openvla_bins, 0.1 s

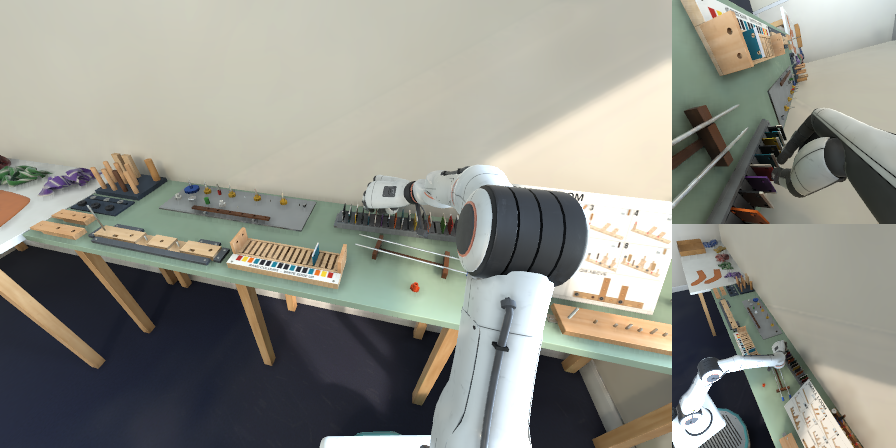R 142 -50 941, 2 19 98, -97 -22 7, 0, tips 22 51 176, 23 82 179, 9 62 105, -14 57 94, -30 56 85. Camera 643, 0 -78 -62

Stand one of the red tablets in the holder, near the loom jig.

128 131 130 128 128 128 1 128 128 128 128 128 128 128 128 128 128 128 128 128 128 128
